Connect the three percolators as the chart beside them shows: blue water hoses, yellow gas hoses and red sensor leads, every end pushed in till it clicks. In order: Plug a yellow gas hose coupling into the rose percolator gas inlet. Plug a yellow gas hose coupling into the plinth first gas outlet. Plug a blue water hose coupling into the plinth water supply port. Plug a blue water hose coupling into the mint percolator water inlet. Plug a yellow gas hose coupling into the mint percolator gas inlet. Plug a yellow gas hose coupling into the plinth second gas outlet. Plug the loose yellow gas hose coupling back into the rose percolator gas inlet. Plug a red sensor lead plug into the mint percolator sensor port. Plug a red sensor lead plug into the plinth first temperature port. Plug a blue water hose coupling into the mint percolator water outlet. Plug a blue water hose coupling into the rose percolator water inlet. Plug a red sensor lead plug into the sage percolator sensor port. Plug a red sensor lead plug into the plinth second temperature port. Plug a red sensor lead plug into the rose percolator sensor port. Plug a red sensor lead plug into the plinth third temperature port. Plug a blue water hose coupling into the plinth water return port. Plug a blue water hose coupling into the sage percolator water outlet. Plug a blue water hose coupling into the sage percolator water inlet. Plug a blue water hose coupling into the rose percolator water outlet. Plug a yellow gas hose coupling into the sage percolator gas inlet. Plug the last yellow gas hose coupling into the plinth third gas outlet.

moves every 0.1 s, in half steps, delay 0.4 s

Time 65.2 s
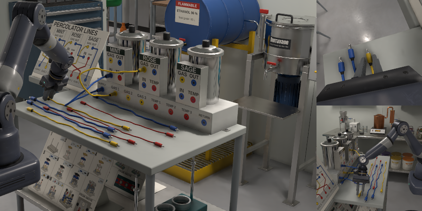C519 R382674782461585536567500574014e390572697

R502490496
R506478494
R513460491
R525442486
R539428482
R549420481
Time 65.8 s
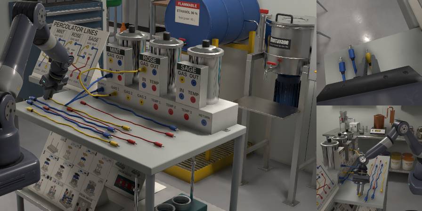C519 R382672782461585536567500574013e390571696

R555414481
R559410478
R561412476500502500500
R559416478500504500500
R557430481500510500500
